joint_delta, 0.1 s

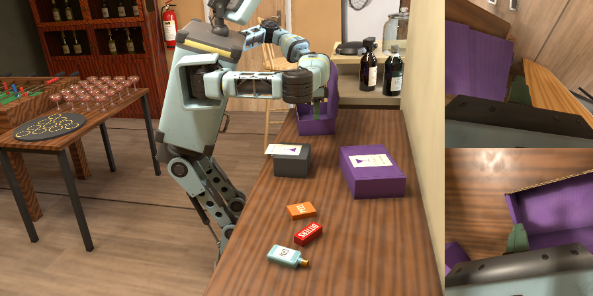R joints 111 26 -92 105 89 -93 79, 446 -93 79, 0 -9 -100, 0 100 -9, 0. L joints 123 53 -119 112 91 -69 57, 447 271 8, 0 -2 -100, 0 100 -2, 0. Torso joints 455. Base. Camera 289 -1592 675, -14 89 -43, 99 11 -10

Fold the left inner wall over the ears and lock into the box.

R490502492498491509497501 L501499501498501499499501 B500500500
